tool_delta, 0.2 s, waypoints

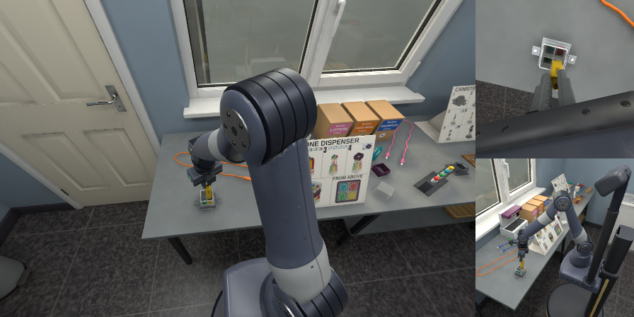R -118 618 415, -9 99 12, 80 0 59, 12. Base. Head -6 49. Camera 774, 0 75 66, 100 0 0

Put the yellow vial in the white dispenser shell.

R504501502499490513489 B500500500 E500500
